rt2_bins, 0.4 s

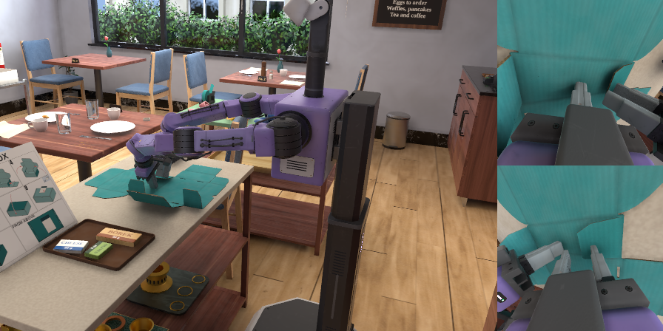R 645 -19 37, -2 42 -91, 3 -91 -42, 40. L 643 51 16, 2 -41 -91, 3 -91 41, 0. Base. Camera -260 1392 722, 33 -87 -36, -93 -36 3

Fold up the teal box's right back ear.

0 115 119 160 112 128 128 92 127 128 134 128 128 128 255 128 128 128
